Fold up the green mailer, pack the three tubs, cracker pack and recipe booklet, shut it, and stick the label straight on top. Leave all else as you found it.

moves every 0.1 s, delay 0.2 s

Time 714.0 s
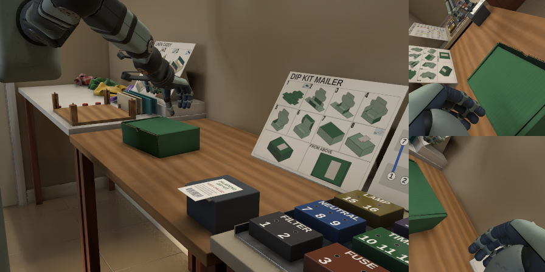C515 R484555538511596526551472581032t513517605i517562605m503562605r489563603e447485446 L457556637500600500437500578035t513485605i518437606m504437605r490436602e395461642

R502503446501507501500
R501503447502507501500
R501503446502507501500e475486499
R501503446502507501500 L498500500
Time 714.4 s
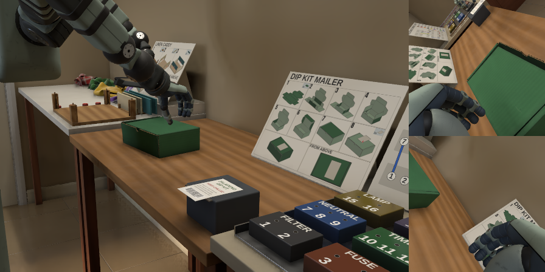C515 R485556515513595527560471574032t513517605i517562605m503562605r489563603e431474442 L457556637500600500437500578035t513485605i518437606m504437605r490436602e395461642

R501503447502507502500
R501503448502507501500
R502503447501507501500
R502503447501507501500
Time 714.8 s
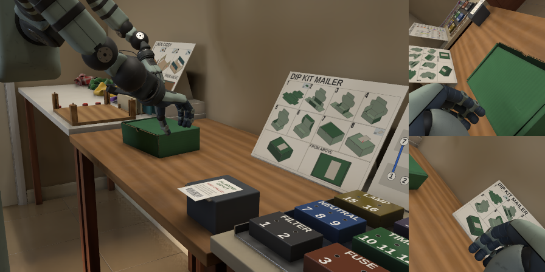C515 R486558493514595529568470567032t513517605i517562605m503562605r489563603e421469442 L457556637500600500437500578035t513485605i518437606m504437605r490436602e395461642

R501503447502507501500
R501503447502507501500
R501503447501507501500
R501502448501507501500
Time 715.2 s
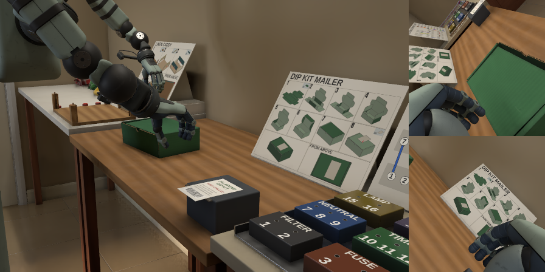C515 R487559470516594530575469559032t513517605i517562605m503562605r489563603e415471441 L457556637500600500437500578035t513485605i518437606m504437605r490436602e395461642

R501502448502507501500
R500502457502506501500
R499501478
R499500495
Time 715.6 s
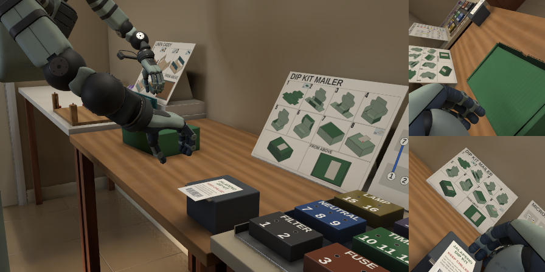C515 R488561447517594531581469550032t513517605i517562605m503562605r489563603e413476439 L457556637500600500437500578035t513485605i518437606m504437605r490436602e395461642

hold
hold
hold
hold
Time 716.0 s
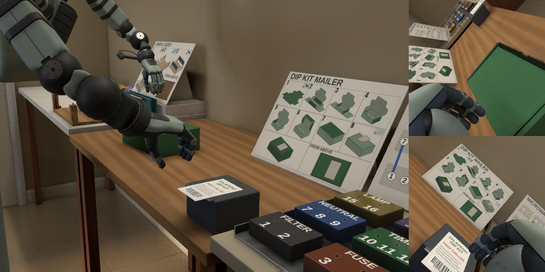C515 R488561444517594531582469549032t513517605i517562605m503562605r489563603e413478438 L457556637500600500437500578035t513485605i518437606m504437605r490436602e395461642

R498499500
hold
R498499501
hold
hold
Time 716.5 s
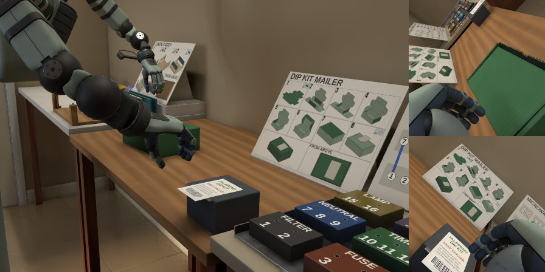C515 R488561444517594531582469549032t513517605i517562605m503562605r489563603e413478438 L457556637500600500437500578035t513485605i518437606m504437605r490436602e395461642

R498510499508497496500
R497520498517494491500
R498524498520492489500
R498523499518493490500
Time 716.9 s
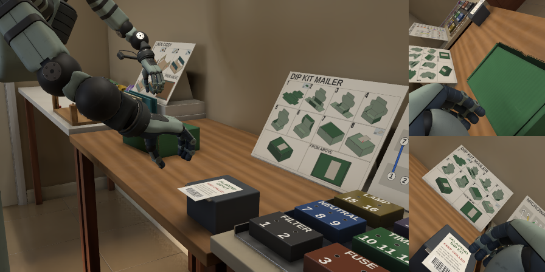C515 R488562445518592535580466549032t513517605i517562605m503562605r489563603e412482438 L457556637500600500437500578035t513485605i518437606m504437605r490436602e395461642

R498523501518493491500
R499522502518493491500
R503521505517494490500
R510519509512497489500
